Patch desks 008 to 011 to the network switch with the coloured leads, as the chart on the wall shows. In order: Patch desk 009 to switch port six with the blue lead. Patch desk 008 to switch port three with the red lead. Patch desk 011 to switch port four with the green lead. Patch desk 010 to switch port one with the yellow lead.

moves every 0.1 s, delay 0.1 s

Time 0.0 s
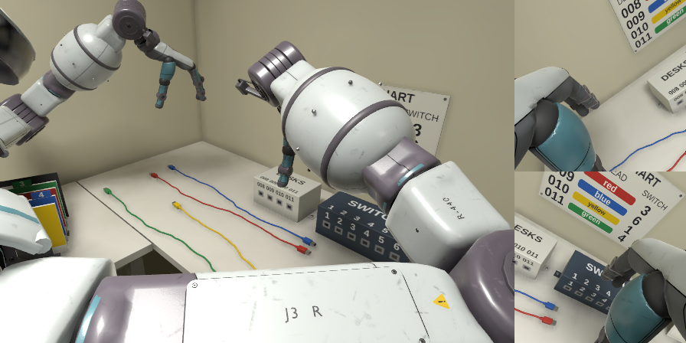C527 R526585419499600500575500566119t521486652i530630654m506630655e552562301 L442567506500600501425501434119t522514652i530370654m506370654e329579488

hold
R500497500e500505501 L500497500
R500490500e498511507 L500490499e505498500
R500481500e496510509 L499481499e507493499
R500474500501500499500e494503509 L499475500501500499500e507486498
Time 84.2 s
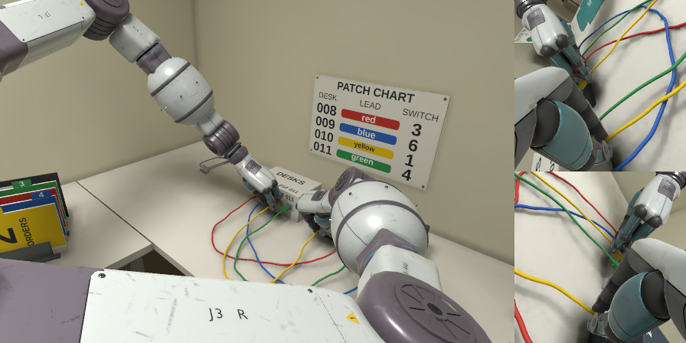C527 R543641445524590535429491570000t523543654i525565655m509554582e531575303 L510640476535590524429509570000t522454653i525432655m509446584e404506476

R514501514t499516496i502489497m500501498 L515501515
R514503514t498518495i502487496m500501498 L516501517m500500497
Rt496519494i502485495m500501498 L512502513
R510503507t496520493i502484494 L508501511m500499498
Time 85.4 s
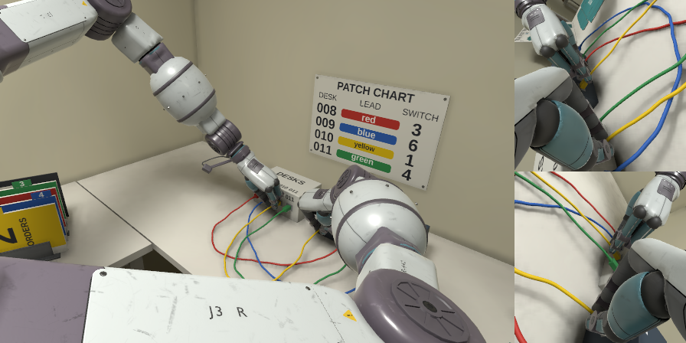C527 R544641446524590536429491570000t525546654i525567656m509555579e530576303 L512640477535590525429509570000t525453653i525432655m509445579e405506476

Rt497501498i500502499m500500507 L500500501t497501499i500497499m500501508
R501500500t497493499i498511499m500499513 Lt497508500i499491500m500500510
Rt497491499i498511499m500498510 Lt497509500i499490500m500500508
Rt497491500i498510500m500500507 Lt497509500i498492500m499500507
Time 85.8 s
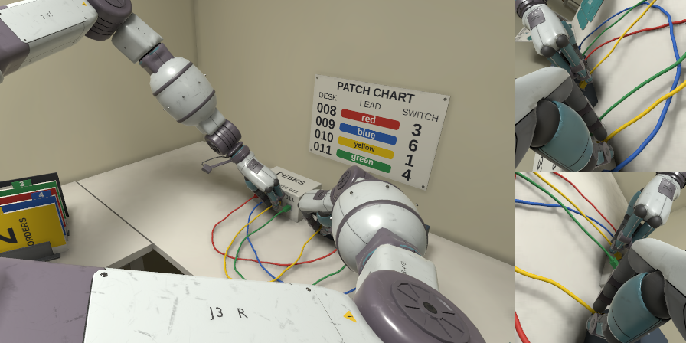C527 R544642446524590536429491570004t522540653i524575655m509554590e530576303 L512640477535590525429509570005t522459653i524424655m509445589e405506476

Rt498496500i499504500 Lt499504500i499497500m499500503
Rt499500500i500500501 Lt500501500m500500502
Rt500501500i500499500
L500499500t500499500
R501498499 L499498500
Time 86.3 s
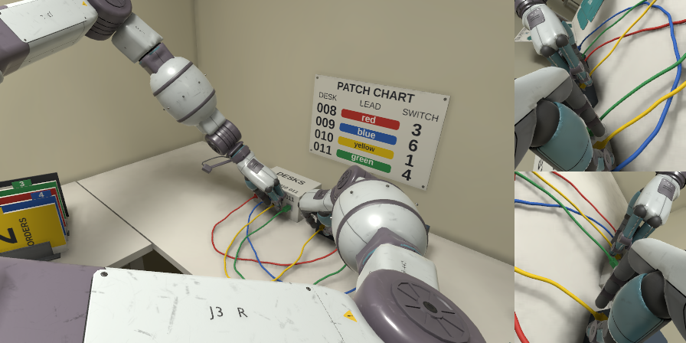C527 R544642446524590536429491570009t521537653i523578655m509555593e530576303 L512640477535590525429509570009t521463653i523421655m509445592e405506476

R500495499 L499495500
R499491498e504492498 L499491499
R498484497e506488496 L498484497
R497479496e507487494 L497479496
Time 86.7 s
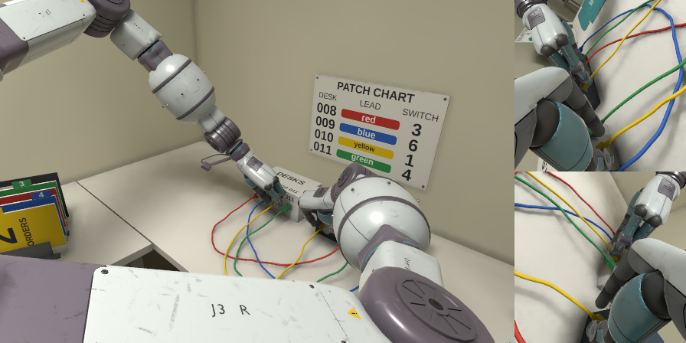C527 R544638445524590536429491570009t521537653i523578655m509555593e532573301 L511636477535590525429509570009t521462653i523421655m509445593e403502476

R497481497 L497481497
R497487498 L498487497
L500494499
hold
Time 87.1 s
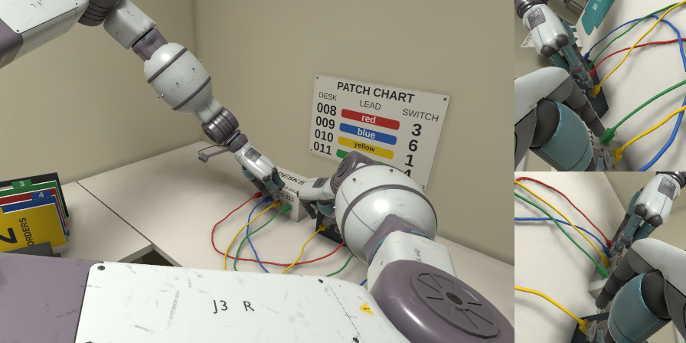C527 R542632444524590536429491570009t521537653i523578655m509555593e533570300 L510630475535590525429509570009t521462653i523421655m509445593e402497475

R501500500 L500500501
hold
R500498500
R499500500
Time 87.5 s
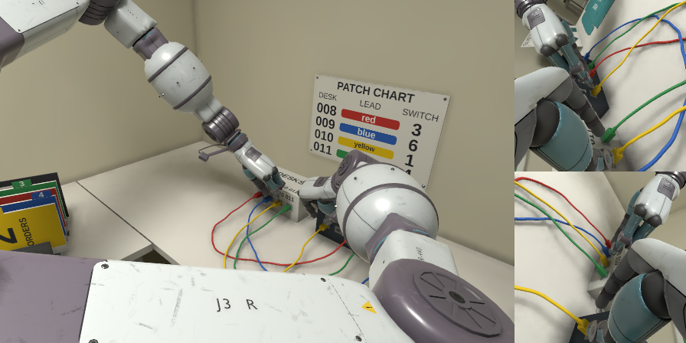C527 R543632444524590536429491570009t521537653i523578655m509555593e533570300 L510630475535590525429509570009t521462653i523421655m509445593e402497475

hold
L500500500
R500500500
hold
hold
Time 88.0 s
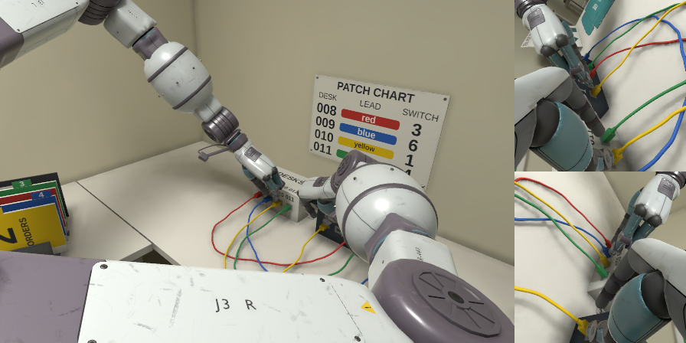C527 R542632444524590536429491570009t521537653i523578655m509555593e533570300 L510630475535590525429509570009t521462653i523421655m509445593e402497475

R498497497t500496500i499504500 L497496498t500504500i500496500
R497492493t500493500i499507500 L493492496t500508500i499493500
R495484486t501490500i499510500 L486485494t500511500i499490500
R492478480t501489500i499511500 L480478491t500511500i498489500
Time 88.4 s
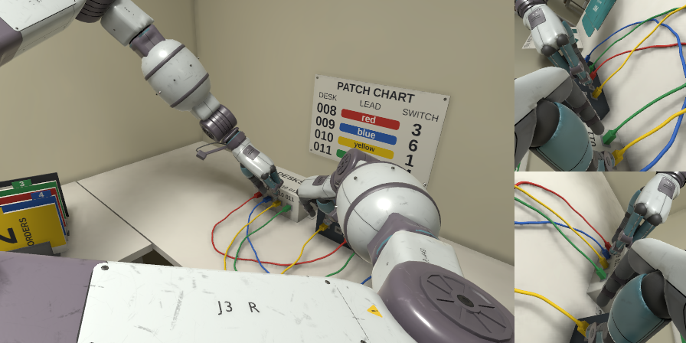C527 R541628441524590536429491570019t521531653i522585655m509555593e535568296 L507627474535590525429509570019t521469653i523414655m509445593e398494475

R490473474t500489500i499511500e510483473 L476472488t500511500i499489500
R488470472t500489500i499511500e511480471 L473470486t500511500i499489500
R489468471t500489500i500511500e509480470 L472468487t500512500i500490500
R489471471t500489500i500511500e507483471 L472470487t500512500i500489500
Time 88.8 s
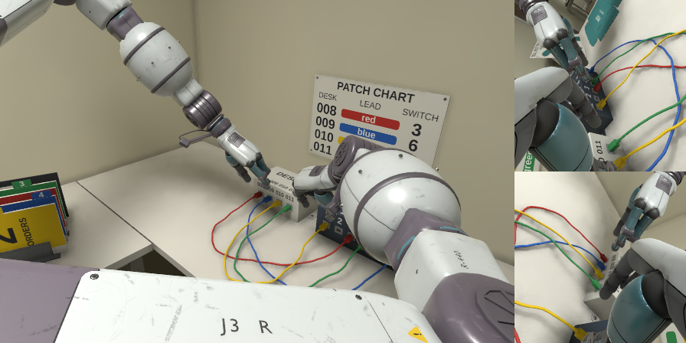C527 R536616430525590536429491570039t521517653i521600655m509555593e539560283 L495615469536590525429509570040t521483653i521400655m509445593e384483473

R491471474t500489500i500511500 L476471489t500512500i500489500
R491477478t500488500i500510500 L478477490t500511500i500489500
R494483485t500488500i500510500 L485483493t500511500i500490500
R497489491t500489500i500510500 L491489496t500511500i500490500
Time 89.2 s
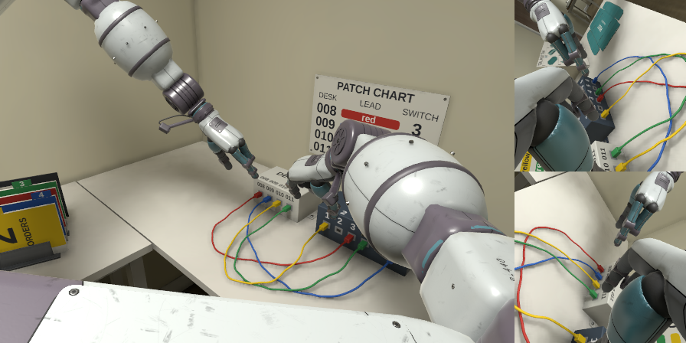C527 R532605420525590536429491570061t521503653i521613655m509555593e540555273 L486604465536590525429509570062t521497653i521386655m509445593e374473469

R499496496t500489500i500511499 L496496499t500511500i500490499
Rt500490499i500510498 Lt500510499i500490498
Rt500491499i500509498 Lt500509499i500491498
hold
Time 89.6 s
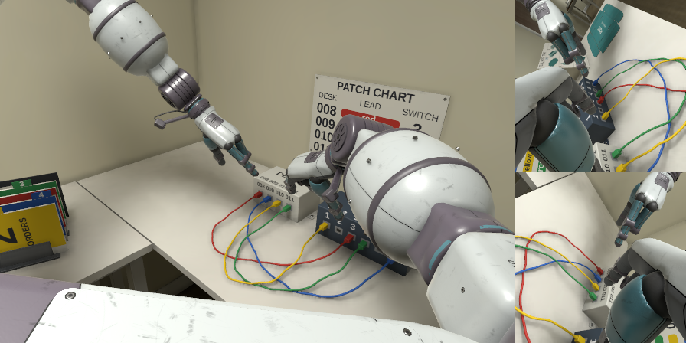C527 R532604419524590536429491570081t521490653i521627653m509555593e541554272 L485603465535590525429509570082t521511652i521373653m509445593e374472468

hold
hold
hold
R500500500
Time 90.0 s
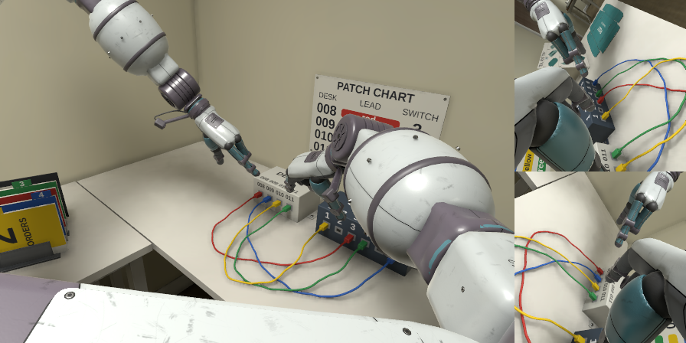C527 R532604419524590536429491570085t521487652i521630653m509555593e541554272 L485603464535590525429509570086t521514651i521370653m509445593e374471468

hold
hold
hold
hold
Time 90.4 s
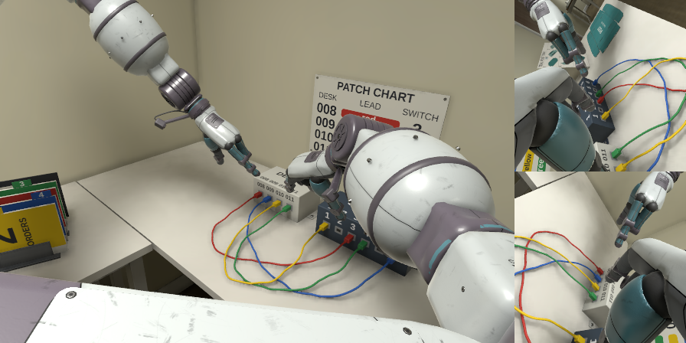C527 R532604419524590536429491570085t521487652i521630653m509555593e541554272 L485603465535590525429509570086t521514651i521370653m509445593e374471468

hold
hold
hold
hold
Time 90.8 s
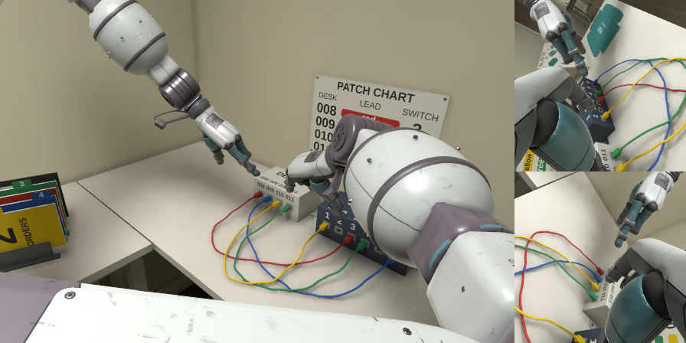C527 R532604419524590536429491570085t521487652i521630653m509555593e541554272 L485603465535590525429509570086t521514651i521370653m509445593e374471468

done
